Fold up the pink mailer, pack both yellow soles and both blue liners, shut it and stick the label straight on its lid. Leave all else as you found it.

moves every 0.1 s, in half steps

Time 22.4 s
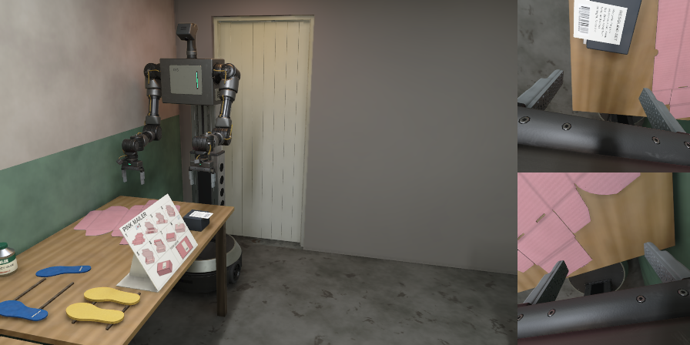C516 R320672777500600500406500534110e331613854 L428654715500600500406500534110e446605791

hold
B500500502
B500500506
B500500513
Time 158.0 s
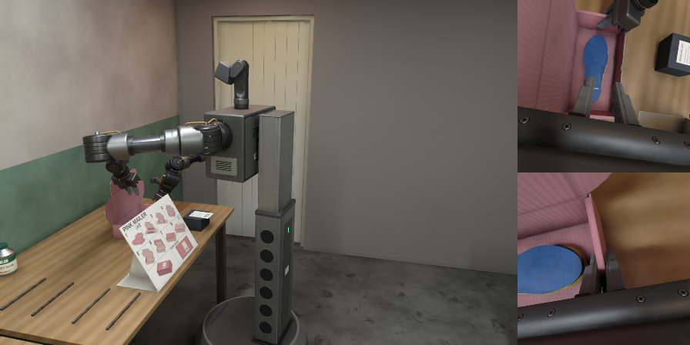C516 R360694725450586509517500598008e435621769 L355652675514584553597500474026e359576581

R507502600501486497500 L470406453510506496500
R507502597501486497500 L455416441511506495500
R509502596501486497500 L446430434511506495500
R510502598501484497500e538472559 L439432434512506497500
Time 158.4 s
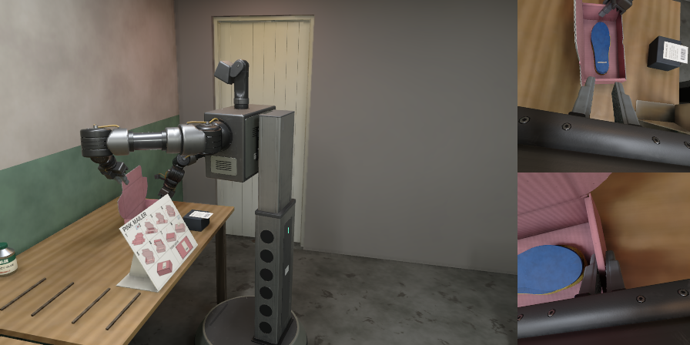C516 R362694745449586503506500600008e443617783 L346633663519578559595500470026e362568569

R511502600502482499500e537470555 L434436433512506497500
R512502597502482499500 L439442437512506497500
R515502595502482499500 L460462456
R517502594502478499500 L484482482
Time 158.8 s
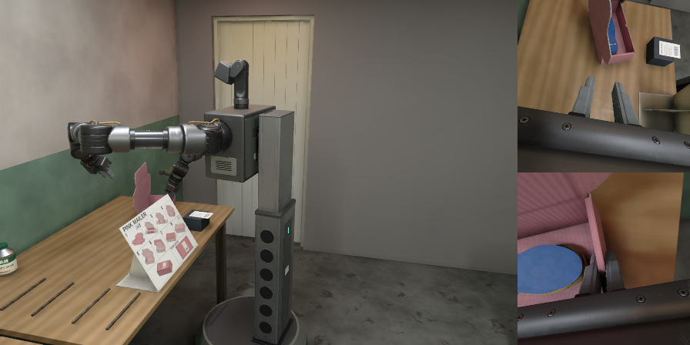C516 R364694764449586496492500600008e451612793 L336624653522574564594500467026e365564563

R521502593500474500500
R525502591500472500500
R534502580502468499500
R540502562502464499500e527472528
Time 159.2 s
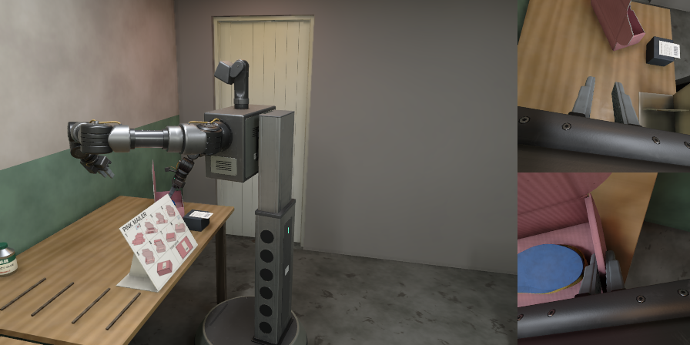C516 R370694780451586485472500596008e458607800 L336624653522574563594500467026e365563563

R547502537500460500500
R546502513500462500500
R532502498500476500500
R514502496500490500537 L500500500
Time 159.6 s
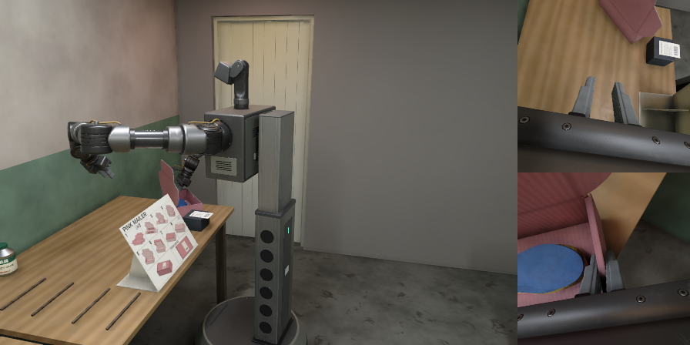C516 R377694783455586476453500588008e462604804 L336624653522574563594500467026e365563563

R502502496
hold
hold
hold
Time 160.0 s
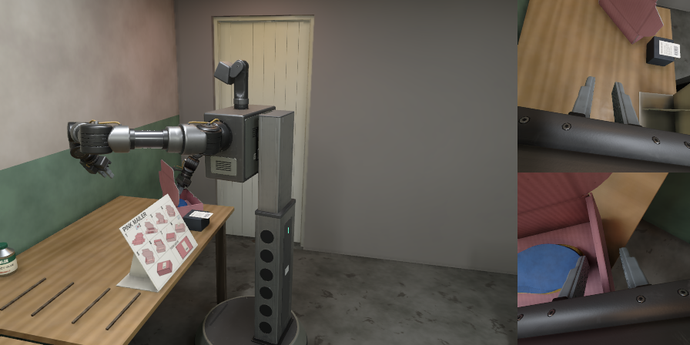C516 R377694783455586475452500588045e462604804 L336624653522574563594500467026e365563563

hold
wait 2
R500494500
R507470503
R514440508
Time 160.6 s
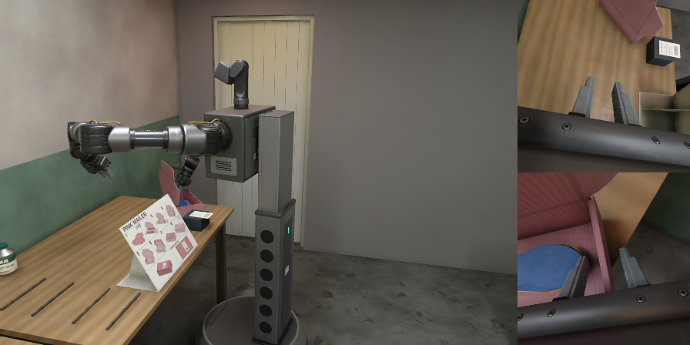C516 R378691783455586475452500588045e463603804 L336624653522574563594500467026e365563563

R519422512
R517416508500498500481
R515412505497496502500
R511406502496492505500e534448523
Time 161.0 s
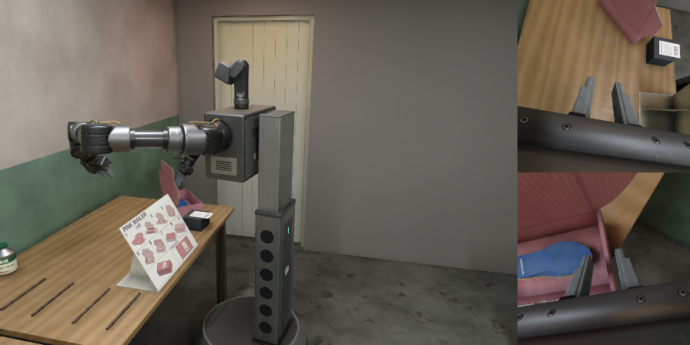C516 R381677784455586475451500587033e469594810 L336624653522574563594500467026e365563563

R509396499494486509500e536448522
R507390496490482511500e529448519
R504388491489482512500e531456516
R501388487490482514500e523458514
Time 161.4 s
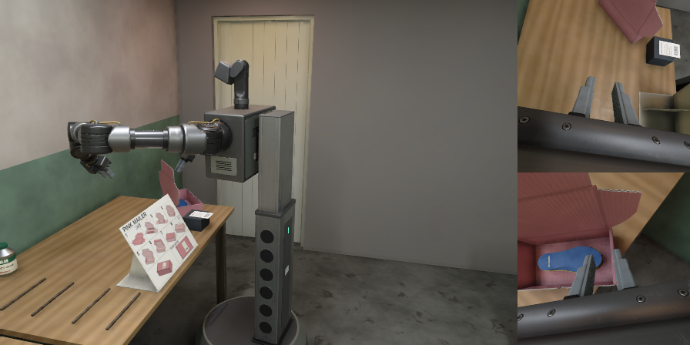C516 R382654784452580465442501581026e475585814 L336624653522574563594500467026e365563563

R496390474490482514500e520460509
R490396461490480514500
R480406442489482512500
R474418429490484511500
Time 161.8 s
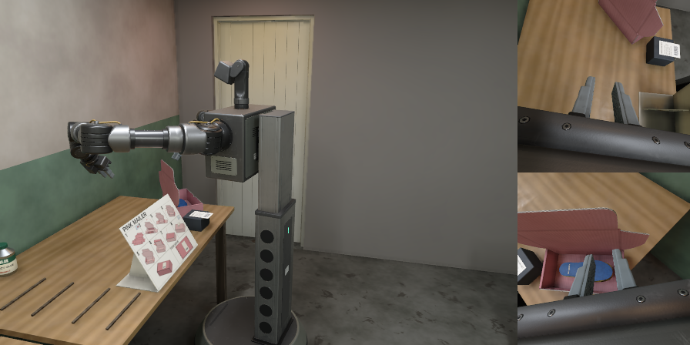C516 R380634775450573454433501574026e477578815 L336624653522574563594500467026e365563563

R469426418492484510500
R470436419492486510500
R478456443
hold
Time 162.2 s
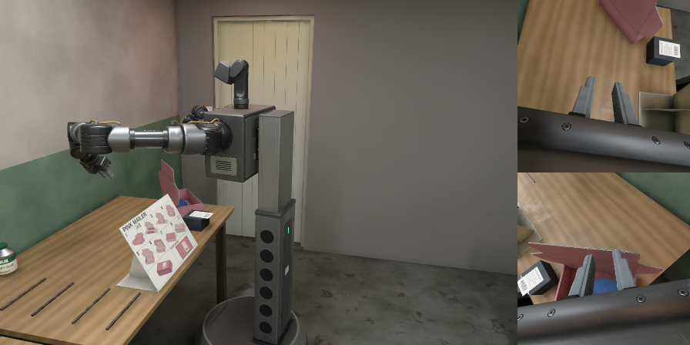C516 R375624763450569447427500569026e471576813 L336624653522574563594500467026e365563563

R498496497
hold
R501500502
hold
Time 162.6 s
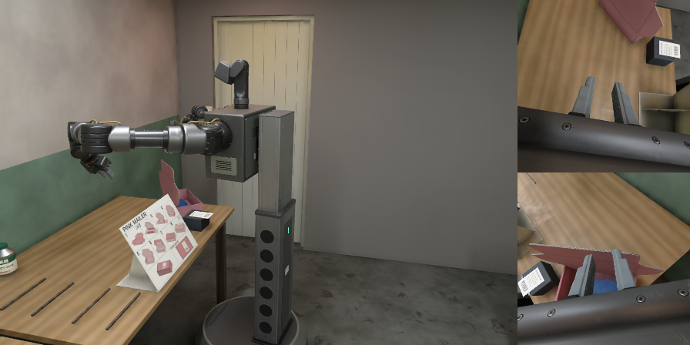C516 R375623763450568447427500569026e471576813 L336624653522574563594500467026e365563563

hold
B499500502
B497500506
B495500510
